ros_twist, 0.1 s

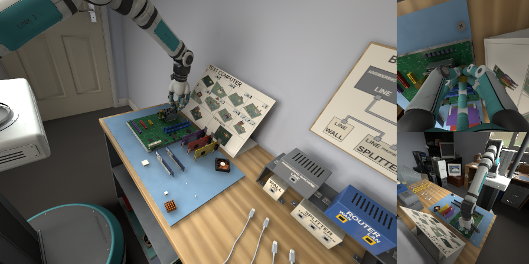R 694 89 76, -1 0 -100, 39 -92 0, 12, tips 0 -14 147, 14 -5 147, 9 11 147, -9 11 147, -13 -4 146. Base. Camera 206 -556 581, 57 54 -62, 77 -62 17

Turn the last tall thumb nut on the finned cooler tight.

twist: {linear: {x: 0.000, y: 0.000, z: 0.000}, angular: {x: -0.04, y: -0.02, z: -1.97}}
gripper: {position: 0.000}
thumb: {thumb_x: 0.000, thumb_y: 0.000, thumb_z: 0.000}
index: {index_x: 0.000, index_y: 0.000, index_z: 0.000}
middle: {middle_x: 0.000, middle_y: 0.000, middle_z: 0.000}
ring: {ring_x: 0.000, ring_y: 0.000, ring_z: 0.000}
little: {little_x: 0.005, little_y: -0.010, little_z: -0.010}
cmd_vel: {linear: {x: 0.000, y: 0.000}, angular: {z: 0.00}}
